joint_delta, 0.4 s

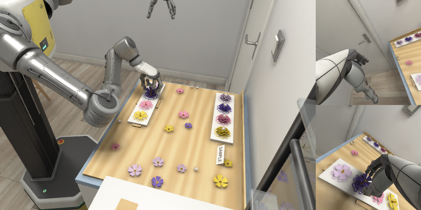R joints 50 31 -67 119 21 -110 102, 576 -66 75, 0 0 -100, 93 -37 0, 44, tips 13 20 134, 26 79 135, 7 79 136, -11 43 69. L joints 74 62 -53 123 63 -91 73, 643 191 335, 0 0 -100, -100 0 0, 104, tips 9 10 133, 25 -112 135, 6 -113 135, -11 -113 131. Torso joints 739. Base. Camera 524 -952 702, 8 77 -64, 100 -9 1

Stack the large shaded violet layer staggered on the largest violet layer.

R501494496494494499505498t500502500i500500500m500499500r500500500 L499500500500500501500500 B500500500
